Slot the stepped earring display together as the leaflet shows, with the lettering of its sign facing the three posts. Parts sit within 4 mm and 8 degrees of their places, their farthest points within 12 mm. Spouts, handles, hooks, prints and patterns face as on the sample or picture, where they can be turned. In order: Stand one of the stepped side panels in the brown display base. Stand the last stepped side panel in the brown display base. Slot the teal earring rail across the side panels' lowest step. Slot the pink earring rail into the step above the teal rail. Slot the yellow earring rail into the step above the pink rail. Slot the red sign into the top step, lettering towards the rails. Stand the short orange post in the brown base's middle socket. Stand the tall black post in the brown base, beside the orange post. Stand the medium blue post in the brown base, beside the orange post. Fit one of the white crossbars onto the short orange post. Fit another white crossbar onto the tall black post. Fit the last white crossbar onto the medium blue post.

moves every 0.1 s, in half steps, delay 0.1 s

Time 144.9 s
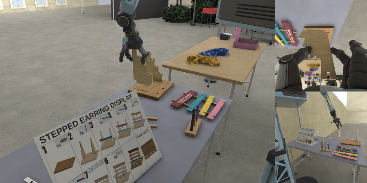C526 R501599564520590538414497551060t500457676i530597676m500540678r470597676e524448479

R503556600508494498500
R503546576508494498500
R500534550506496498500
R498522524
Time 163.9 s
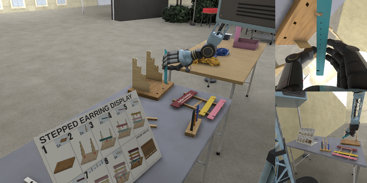C526 R548611585419543540443424467027t500475675i530525677m500525678r470525678e640477527

R452468536468526552500
R454472532468520550500
R458474530472516546500e510562492
R466478524478512536500t500520493m500487496e510550492
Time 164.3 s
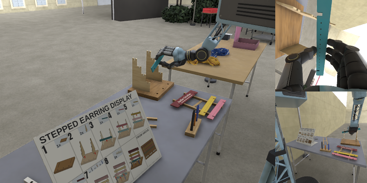C526 R538603593414523546472404497027t500475675i530525677m500525678r470525678e642489526

R478486514486508526500e504538494
R490492508494502514500
hold
hold
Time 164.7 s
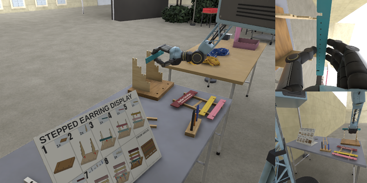C526 R534600596413514548488401507027t500475675i530525677m500525678r470525678e643494525

hold
hold
hold
R500504498
R500512498e502514500
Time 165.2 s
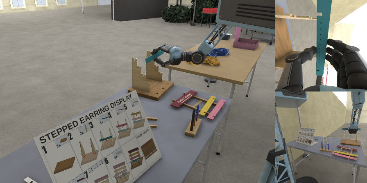C526 R534601596413514548488401507027t500475675i530525677m500525678r470525678e642494525

R500526500e502528500
R500540500e500542500
R500550500e496550500
R500554500e496552500
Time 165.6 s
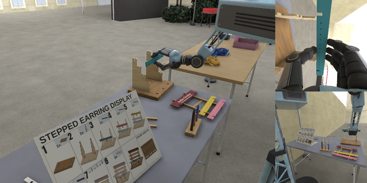C526 R534609596413514548488401507027t500475675i530525677m500525678r470525678e642502525

R500546500e500546500
R500542500e500544500
R500540500e500542500
R500540498e500540500
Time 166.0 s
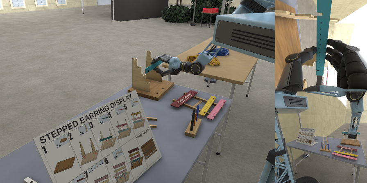C526 R534619596413514548488401506027t500475675i530525677m500525678r470525678e642512525

R500540500e500540500
R500538500e500538500
R500536500e500538500
R500532500e500534500
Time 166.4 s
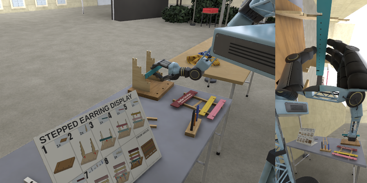C526 R534628596413514548488401506027t500475675i530525677m500525678r470525678e642521525

R500528500e502528500
R500518500e504520502
hold
hold
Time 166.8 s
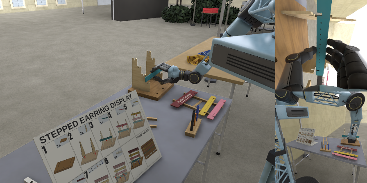C526 R534632596413514548488401507027t500475675i530525677m500525678r470525678e643525525

hold
hold
hold
R502510498500502500500
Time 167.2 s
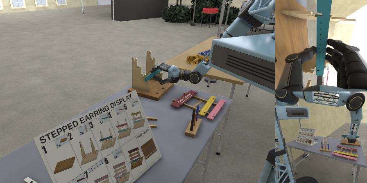C526 R534632596413514548488401507027t500475675i530525677m500525678r470525678e643525525

R504518498
R504518498
R502514500
R500516498
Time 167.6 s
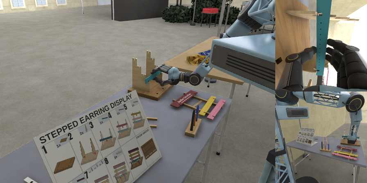C526 R535635596414514548488401507027t500475675i530525677m500525678r470525678e642528525

R498516500
R498510500
hold
hold
